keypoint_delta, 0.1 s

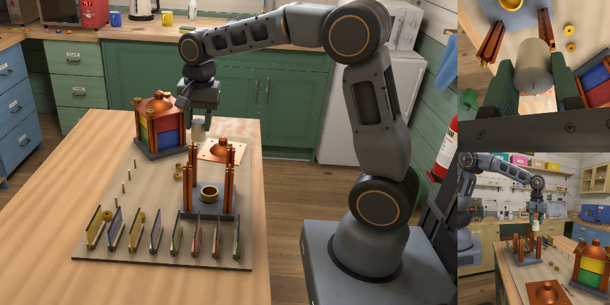R -54 417 825, 0 100 1, -99 0 11, 35. Base. Camera 649, 3 52 86, 100 -5 0

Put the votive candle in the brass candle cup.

R527504485467501505538501495 B500500500
